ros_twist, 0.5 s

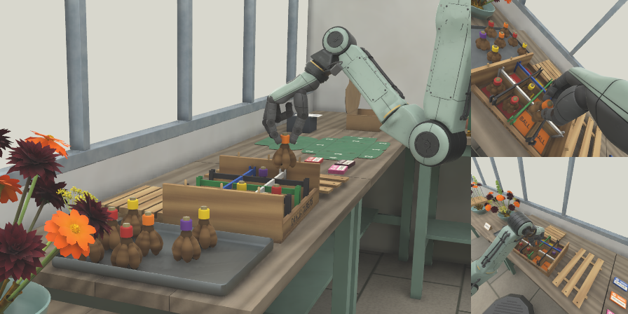R 392 -263 200, 0 1 -100, 97 -24 0, 15, tips 20 39 149, 31 74 150, 8 72 149, -13 52 68. Base. Camera 776 1284 467, -16 -97 -20, -99 16 1

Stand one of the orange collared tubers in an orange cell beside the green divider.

twist: {linear: {x: -0.010, y: -0.010, z: -0.034}, angular: {x: 0.00, y: 0.00, z: 0.00}}
gripper: {position: 0.000}
thumb: {thumb_x: 0.000, thumb_y: 0.000, thumb_z: 0.000}
index: {index_x: 0.000, index_y: 0.000, index_z: 0.000}
middle: {middle_x: 0.000, middle_y: 0.000, middle_z: 0.000}
ring: {ring_x: 0.000, ring_y: 0.000, ring_z: 0.000}
cmd_vel: {linear: {x: 0.000, y: 0.000}, angular: {z: 0.000}}
